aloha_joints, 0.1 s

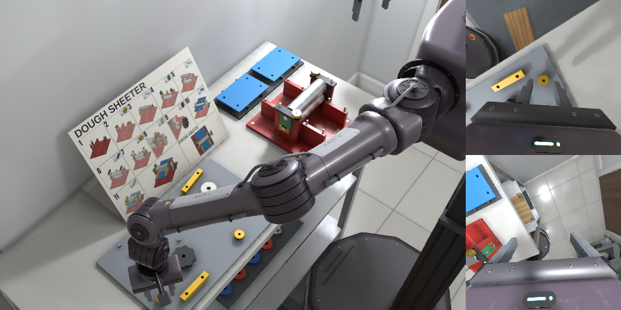R joints 128 65 -135 105 -76 11 -36, 446 -374 218, 0 0 -100, -33 -94 1, 110. L joints 85 78 -123 56 -57 19 40, 352 674 51, -1 0 -100, 56 83 0, 42. Torso joints 840. Base. Camera -117 969 1206, 41 -48 -77, -77 -64 0
[1.484, 1.361, -2.146, 0.971, -0.995, 0.336, 0.692, 0.38, 2.228, 1.143, -2.364, 1.828, -1.334, 0.200, -0.632, 1.00, 0.840, 0.000, 0.000, 0.000]

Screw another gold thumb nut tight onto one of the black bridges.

[1.486, 1.365, -2.145, 0.979, -0.996, 0.331, 0.694, 0.38, 2.228, 1.143, -2.364, 1.828, -1.334, 0.200, -0.632, 1.00, 0.840, 0.000, 0.000, 0.000]
